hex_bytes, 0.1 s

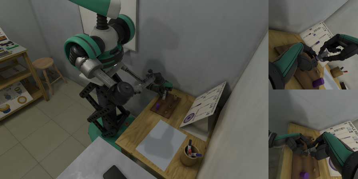R 246 790 885, 6 100 3, 90 -7 44, 4, tips 8 31 124, 17 56 125, 6 44 73, -10 41 65, -21 40 59. L 249 833 887, 25 0 -97, -97 -1 -25, 14, tips 15 -30 124, 24 -59 126, 6 -59 126, -10 -43 56, -22 -42 51. Base. Camera 916, 1 66 75, 100 -1 0

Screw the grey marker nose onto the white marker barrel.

800800800800800800FFF7DD7D080D7F582F80D800800800800800800800800800800800800800800800FFC800800800800800800800800800800800800800800800800800800
